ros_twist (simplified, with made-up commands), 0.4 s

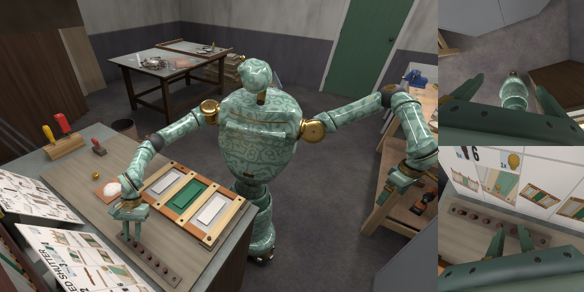R 681 -309 90, 45 13 -88, 27 -96 0, 28. L 283 537 218, 0 0 -100, 70 -71 0, 110. Base. Camera 978 119 827, -75 -26 -61, -34 94 1

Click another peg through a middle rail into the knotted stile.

right_twist: {linear: {x: 0.002, y: -0.002, z: -0.021}, angular: {x: 0.00, y: 0.00, z: 0.00}}
right_gripper: {position: 0.028}
left_twist: {linear: {x: 0.000, y: 0.000, z: 0.000}, angular: {x: 0.00, y: 0.00, z: 0.00}}
left_gripper: {position: 0.110}
cmd_vel: {linear: {x: 0.000, y: 0.000}, angular: {z: 0.000}}
